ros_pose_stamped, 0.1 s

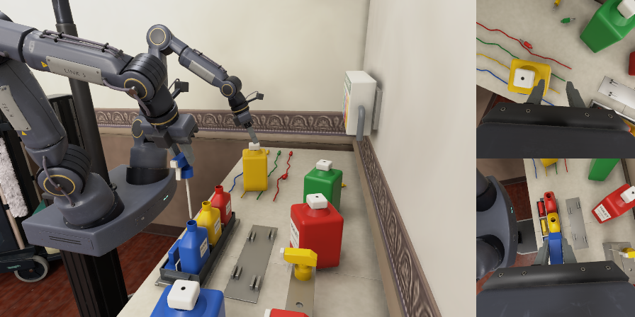R 386 -155 351, 4 45 -89, 100 -9 0, 23. L 437 342 253, 35 13 -93, 35 -94 0, 43. Base. Camera 707 -747 593, -28 89 -35, 96 28 -4
right_pose: {position: {x: 0.3861, y: -0.1545, z: 0.3515}, orientation: {x: -0.719, y: -0.654, z: -0.173, w: 0.159}}
right_gripper: {position: 0.0233}
left_pose: {position: {x: 0.4374, y: 0.3419, z: 0.2526}, orientation: {x: -0.966, y: -0.177, z: -0.185, w: 0.035}}
left_gripper: {position: 0.0431}
base: {forward: 0.0000, left: 0.0000, turn_left: 0.000}

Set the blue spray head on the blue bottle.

right_pose: {position: {x: 0.3863, y: -0.1550, z: 0.3483}, orientation: {x: -0.719, y: -0.654, z: -0.175, w: 0.160}}
right_gripper: {position: 0.0000}
left_pose: {position: {x: 0.4376, y: 0.3419, z: 0.2525}, orientation: {x: -0.966, y: -0.177, z: -0.185, w: 0.035}}
base: {forward: -0.0002, left: 0.0000, turn_left: 0.000}
